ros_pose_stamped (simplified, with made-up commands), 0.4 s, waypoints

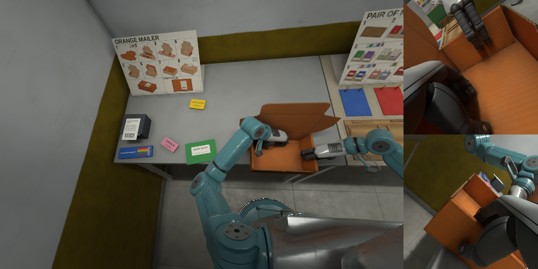R 363 -73 857, 1 24 -97, 1 97 24, 17, tips 16 35 123, 22 66 125, 4 66 125. L 422 58 838, -8 -4 -100, -24 97 -2, 51, tips 16 -13 124, 21 -79 125, 4 -79 125. Base. Camera 149 251 1648, 37 16 -91, 5 -99 -15
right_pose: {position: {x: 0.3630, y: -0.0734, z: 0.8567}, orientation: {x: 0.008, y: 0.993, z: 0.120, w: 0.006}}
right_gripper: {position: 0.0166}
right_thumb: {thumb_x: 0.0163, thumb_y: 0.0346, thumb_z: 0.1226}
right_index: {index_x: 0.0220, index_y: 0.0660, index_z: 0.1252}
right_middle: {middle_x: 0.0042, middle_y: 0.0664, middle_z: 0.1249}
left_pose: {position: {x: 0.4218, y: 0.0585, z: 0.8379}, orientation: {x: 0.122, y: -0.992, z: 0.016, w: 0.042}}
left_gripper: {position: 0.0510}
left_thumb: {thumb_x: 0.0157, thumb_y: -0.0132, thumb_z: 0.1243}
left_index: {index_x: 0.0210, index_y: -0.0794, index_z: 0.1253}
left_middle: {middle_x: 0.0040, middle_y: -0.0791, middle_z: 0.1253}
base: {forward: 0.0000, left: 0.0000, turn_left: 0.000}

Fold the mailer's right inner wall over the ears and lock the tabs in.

right_pose: {position: {x: 0.3641, y: -0.0779, z: 0.8552}, orientation: {x: 0.006, y: 0.970, z: 0.244, w: 0.004}}
right_gripper: {position: 0.0014}
right_thumb: {thumb_x: 0.0192, thumb_y: 0.0600, thumb_z: 0.1103}
right_index: {index_x: 0.0202, index_y: 0.0431, index_z: 0.1161}
right_middle: {middle_x: 0.0049, middle_y: 0.0549, middle_z: 0.1202}
left_pose: {position: {x: 0.4187, y: 0.0631, z: 0.8248}, orientation: {x: 0.126, y: -0.991, z: 0.006, w: 0.054}}
left_gripper: {position: 0.0542}
left_thumb: {thumb_x: 0.0202, thumb_y: -0.0087, thumb_z: 0.1247}
left_index: {index_x: 0.0210, index_y: -0.0795, index_z: 0.1252}
left_middle: {middle_x: 0.0039, middle_y: -0.0771, middle_z: 0.1262}
